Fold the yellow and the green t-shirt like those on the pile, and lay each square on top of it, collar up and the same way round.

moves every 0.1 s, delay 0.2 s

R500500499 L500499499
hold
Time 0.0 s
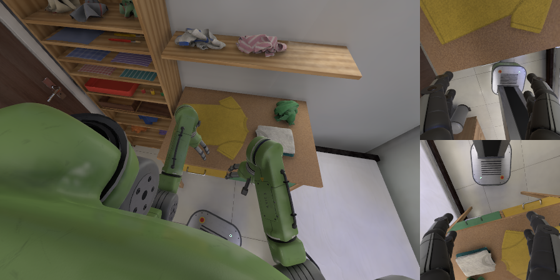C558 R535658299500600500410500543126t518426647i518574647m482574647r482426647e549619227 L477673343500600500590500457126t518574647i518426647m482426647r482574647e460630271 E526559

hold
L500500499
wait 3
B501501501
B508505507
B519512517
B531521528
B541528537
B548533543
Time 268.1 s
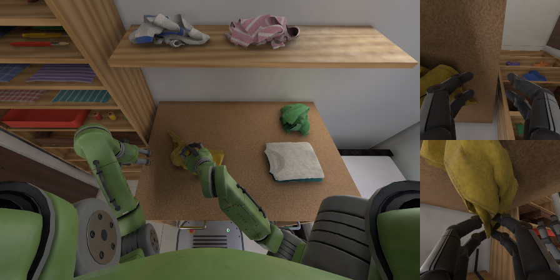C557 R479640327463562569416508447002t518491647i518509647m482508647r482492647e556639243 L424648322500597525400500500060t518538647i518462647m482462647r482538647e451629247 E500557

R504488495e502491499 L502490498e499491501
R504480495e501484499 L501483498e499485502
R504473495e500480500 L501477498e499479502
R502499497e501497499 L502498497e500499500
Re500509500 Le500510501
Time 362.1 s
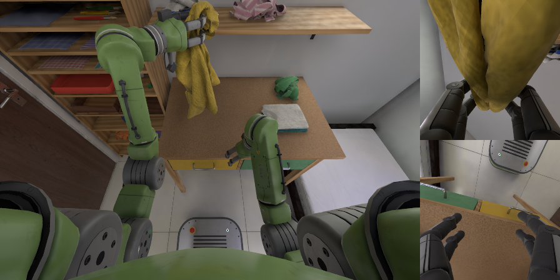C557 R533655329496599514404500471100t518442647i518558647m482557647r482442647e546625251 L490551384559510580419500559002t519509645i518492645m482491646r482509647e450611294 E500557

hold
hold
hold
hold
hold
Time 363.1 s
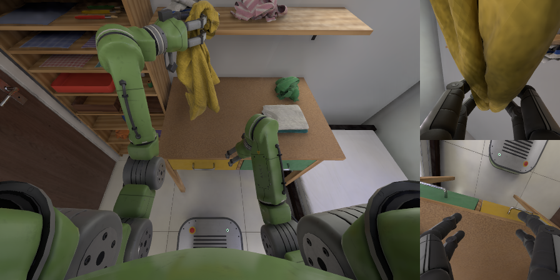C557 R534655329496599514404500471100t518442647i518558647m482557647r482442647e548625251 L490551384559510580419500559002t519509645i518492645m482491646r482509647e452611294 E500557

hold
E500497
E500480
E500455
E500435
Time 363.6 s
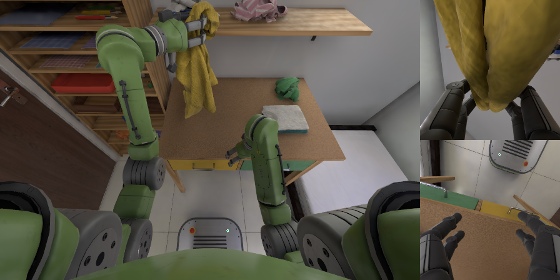C556 R534655328496599514404500471100t518442647i518558647m482557647r482442647e548626251 L490552384559510580419500559002t519509645i518492645m482491646r482509647e452611294 E500556

E500435
E500455
hold
hold
hold
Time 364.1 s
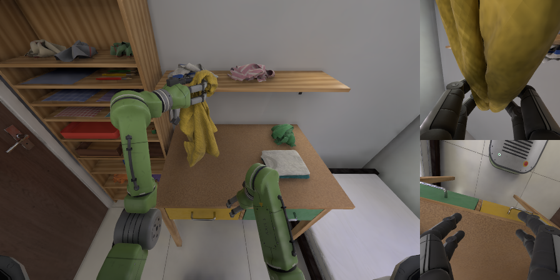C540 R534659326496599514404500471100t518442647i518558647m482557647r482442647e548630248 L491556381559510580420500559002t519509645i518492645m482491646r482509647e452615291 E500541

hold
hold
hold
hold
hold
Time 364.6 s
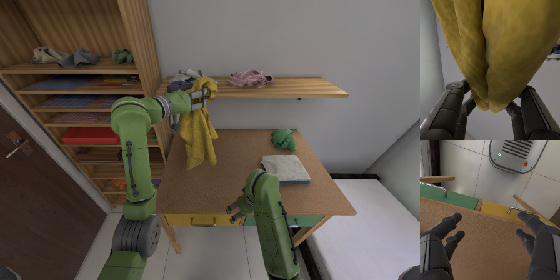C540 R534659326496599514404500471100t518442647i518558647m482557647r482442647e548630248 L491556381559510580420500559002t519509645i518492645m482491646r482509647e452616291 E500540

hold
hold
hold
hold
hold
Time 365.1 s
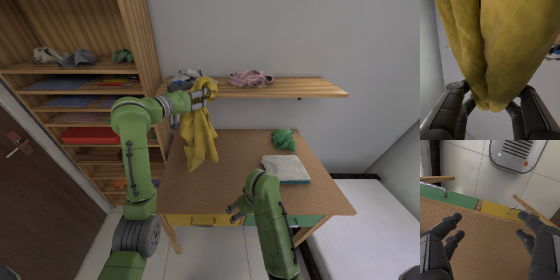C540 R534659326496599514404500471100t518442647i518558647m482557647r482442647e548630248 L491556381559510580420500559002t519509645i518492645m482491646r482509647e452616291 E500540

hold
hold
hold
hold
R501499500
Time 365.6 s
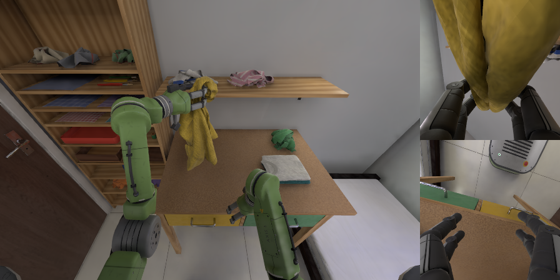C540 R534659326496599514404500471100t518442647i518558647m482557647r482442647e548630248 L491556381559510580420500559002t519509645i518492645m482491646r482509647e452616291 E500540

R505499502501499498500
R509500504503498495500
R514499507504496493500
R518498509505495491500
R523497512506495488500
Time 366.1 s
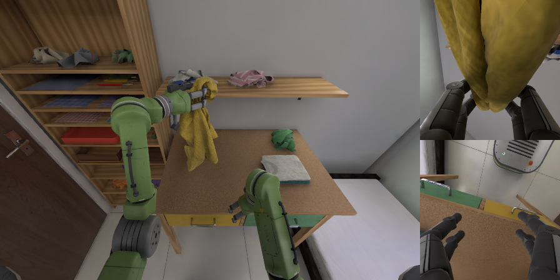C540 R537659328501599517406507468100t518442647i518558647m482557647r482442647e548630248 L491556381559510580420500559002t519509645i518492645m482491646r482509647e452616291 E500540

R527495514507494485500
R532492516508492483500
R535488518509491480500
R538484520509490477500e500502500
R540479521508489475500e500501500
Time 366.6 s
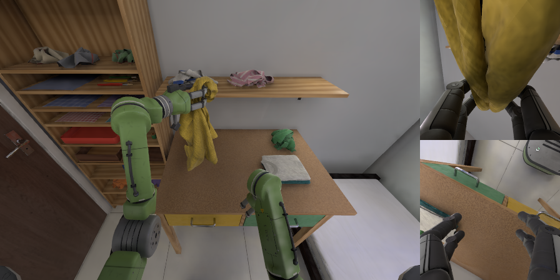C540 R553656337525592531416536459100t518442647i518558647m482557647r482442647e548632248 L491556381559510580420500559002t519509645i518492645m482491646r482509647e452616291 E500540

R541473521508489472500e500501499
R541467521508488469500
R539460521507487466500
R536454521506487464500
R532448520505488461500
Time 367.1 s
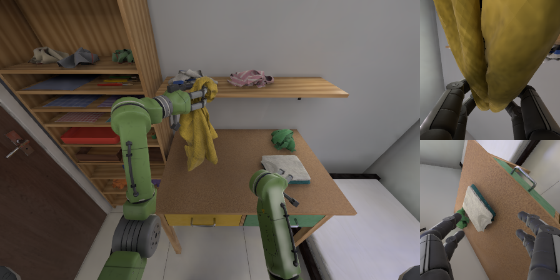C540 R578638350560561552462579451100t518442647i518558647m482558647r482442647e548633248 L491556381559510580420500559002t519509645i518492645m482491646r482509647e452616291 E500540

R527442518504488458500
R519438516502489456500
R509435514500489454500
R499436513499490453500
R490438513499491453500
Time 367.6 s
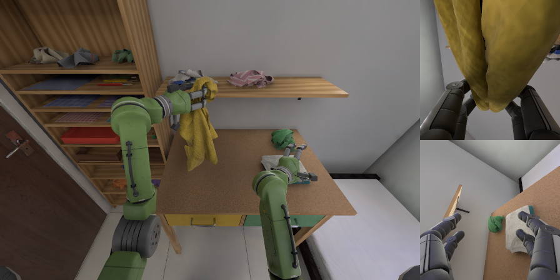C540 R588609359574512567530583452100t518442647i518558647m482558647r482442647e548634248 L491556381559510580420500559002t519509645i518492645m482491646r482509647e452616291 E500540

R481443514500491455500
R474451516500489458500
R468461518501488461500
R466471520502486467500
R465480522503482474500
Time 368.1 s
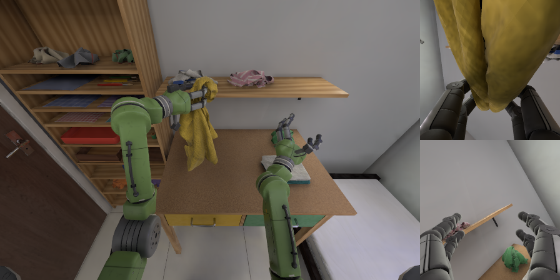C540 R578580368550463578586535462100t518442647i518558647m482558647r482442647e548636250 L491556381559510580420500559002t519509645i518492645m482491646r482509647e452616291 E500540

R466487522503478480500
R468495521502476486500
R471499519501474491500
R474501515500473495500
R477503509499472497500
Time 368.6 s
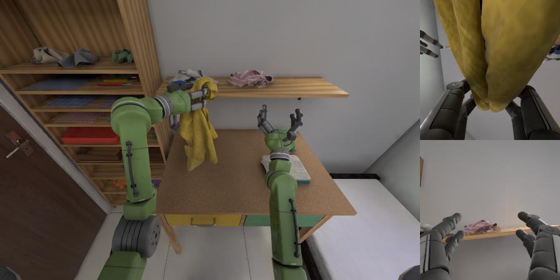C540 R559574380504449586600505498100t518442647i518558647m482558647r482442647e549636256 L491556381559510580420500559002t519509645i518492645m482491646r482509647e452616291 E500540

R480506504498472497500
R483506500497473497500
R485508496496474497500
R488509492496476496500
R491510489496478496500
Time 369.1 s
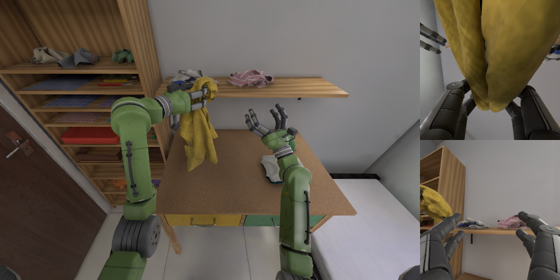C540 R548577383461453580590500544100t518442647i518558647m482558647r482442647e553633263 L491556381559510580420500559002t519509645i518492645m482491646r482509647e452616291 E500540

R494511486495479495500
R497512484494480495500
R499512483494482495500e511491511 Le500500502
R501513483495484494500e511491511
R503513483495485494500e511492509 Le500500502
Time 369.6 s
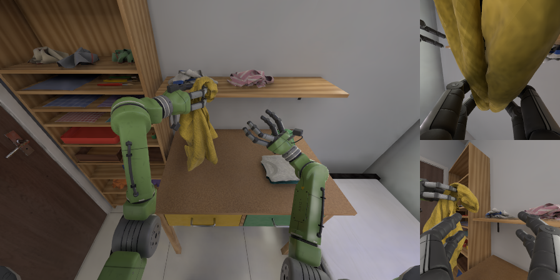C540 R544584376432464564569499572100t518442647i518558647m482558647r482442647e558631268 L491556381559510580420500559002t519509645i518492645m482491646r482509647e451616291 E500540

R505514483495487494500
R506513484495489493500
R506513485496490493500
R507512486496491494500
R507510487496493495500
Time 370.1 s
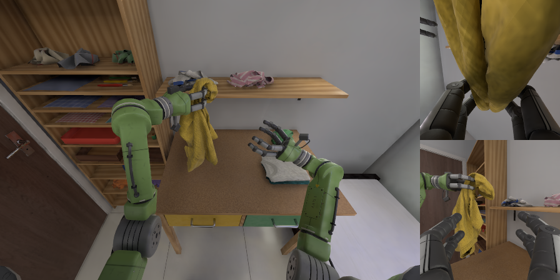C540 R546593367416478550552499586100t518442647i518558647m482558647r482442647e563629271 L491557381559510580420500559002t519509645i518492645m482491646r482509647e451617291 E500540

R507509489497494495500
R505508490498495495500
R505507492498496496500
R504505494498497497500
R502503495499498498500
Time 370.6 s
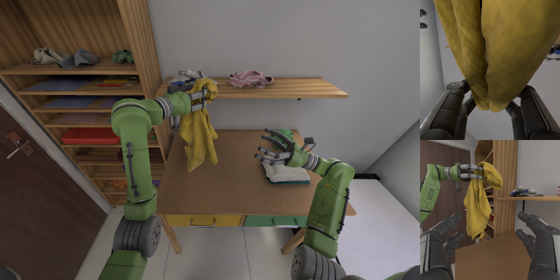C540 R550598362410487542543500590100t518442647i518558647m482558647r482442647e566628273 L491557381559510580420500559002t519509645i518492645m482491646r482509647e451617291 E500540

R501502496499499498500
R500501498
hold
hold
hold
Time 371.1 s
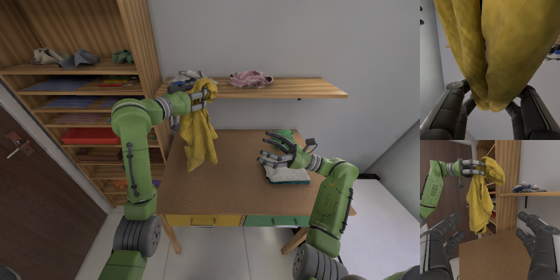C540 R551599361409490541541500591100t518442647i518558647m482558647r482442647e567627273 L491557381559510580420500559002t519509645i518492645m482491646r482509647e451617291 E500540

hold
hold
R499498498
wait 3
R488504509500497499500t500502500m500499500r500501500
R477508519500494498500t500506500i500494501m500493501r500507501
R472509524499493497500t500502500i500499500m500498500r500502500
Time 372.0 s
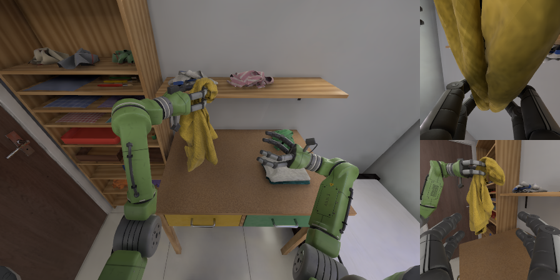C540 R550599361409490541541500591100t518442647i518558647m482558647r482442647e567627275 L491557381559510580420500559002t519509645i518492645m482491646r482509647e451617291 E500540

R473509524499494496500t500502500i500497500m500497500r500503500
R473509523499494496500t500508500i500489500m500488500r500512500
R473509522499494496500t500502499i500498499m500499499r500501499
R473509522499494496500t500502500i500496500m500495500r500505500
R474509521499494497500t500497500i500504500m500505500r500495500
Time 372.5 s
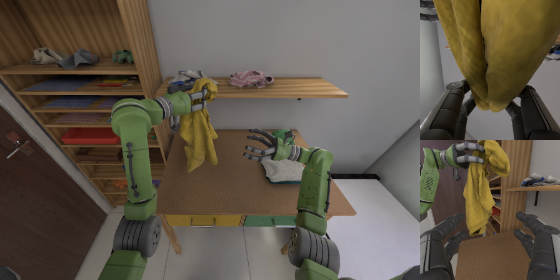C540 R536605373404496529529500596084t518450647i518550647m482548647r482452647e566623287 L491557381559510580419500559002t519509645i518492645m482491646r482509647e451617291 E500540

R483505513t500498500m500504500
R493502504500499499500
hold
hold
hold
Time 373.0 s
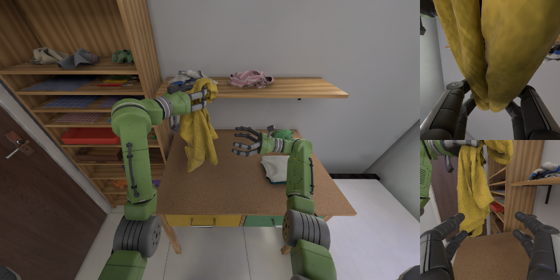C540 R528608380402499522522500598090t518447647i518553647m482553647r482448647e565620294 L491557380559510580420500559002t519509645i518492645m482491646r482509647e452617291 E500540

R500499499
R500499500
R501499500
hold
hold
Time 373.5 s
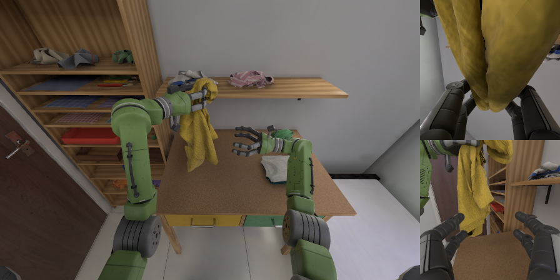C540 R528608381402499522522500598090t518447647i518553647m482553647r482447647e565620294 L491557381559510580420500559002t519509645i518492645m482491646r482509647e451617291 E500540

hold
hold
R499500499
hold
hold
hold
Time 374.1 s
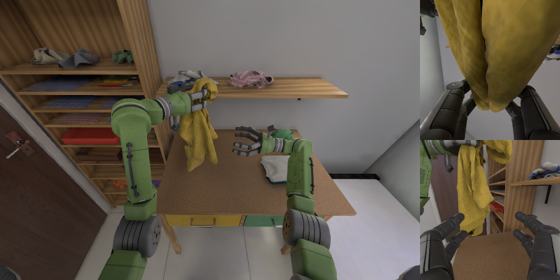C540 R528608381402499522522500598090t518447647i518553647m482553647r482447647e565620294 L491557380559510580420500559002t519509645i518492645m482491646r482509647e451617291 E500540

hold
R493497495501505502500t500504500m500498500r500501500
R486495492502509505500t500507500i500497500m500495500r500504500
R482494490503511506500
R482494490503511506500t500505500i500495500m500493500r500506500
R483495490503511507500t500506500i500490500
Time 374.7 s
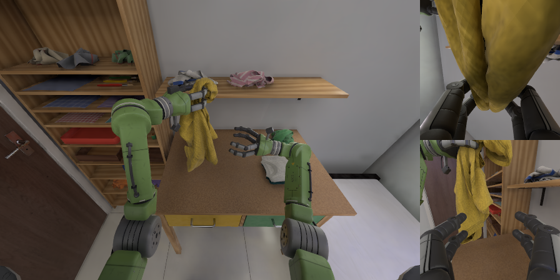C540 R524607379405494532532499595082t518453647i518551647m482549647r482450647e561626286 L491557380559510580420500559002t519509645i518492645m482491646r482509647e451617291 E500540

R484495491503510507500t500507500i500490500m500493500r500506500
R484495491503510507500t500506500i500490500r500510500
R483494491504511506500t500506500i500495500m500493500r500506500
R483494491504511506500i500495500r500505500
R485495491503510506500t500505500i500495500m500495500r500505500
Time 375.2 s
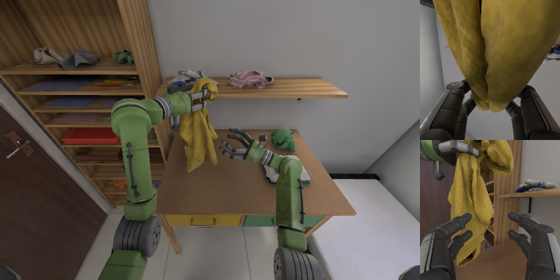C540 R515604375415481549550499586061t518462647i518539647m482540647r482460647e553633271 L491557381559510580420500559002t519509645i518492645m482491646r482509647e451617291 E500540

R491497493502506504500i500495500m500495500r500505500
R496498497501502502500t500501500i500499500m500499500r500501500
Rt500505499i500493498m500493499r500506499
Rt500501500i500499500m500498500r500502500
Rr500502500
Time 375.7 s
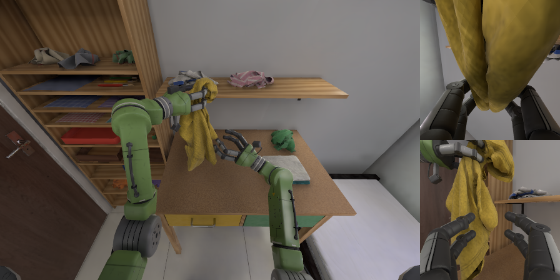C540 R511602374421475556558500581047t518469646i518532646m482533646r482467647e551635264 L491557381559510580420500559002t519509645i518492645m482491646r482509647e452617292 E500540

Rt500498500i500502500
hold
hold
R500500498
hold
